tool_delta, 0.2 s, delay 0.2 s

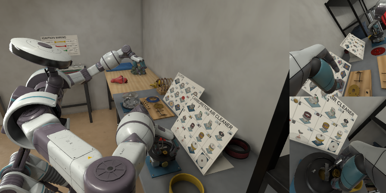R 100 649 701, 7 99 -8, 99 -8 -10, 42, tips 21 27 153, 34 90 155, 9 89 154. L -30 465 1450, 29 92 -26, -69 39 61, 12, tips 22 -35 153, 23 -81 155, 9 -54 92. Base. Camera 774, 0 43 90, 100 1 0

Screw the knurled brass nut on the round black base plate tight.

R498504501495510468500t500500500i500499500m500500500 L499501500500500500501t500500500i500500500m500500500 B500500500
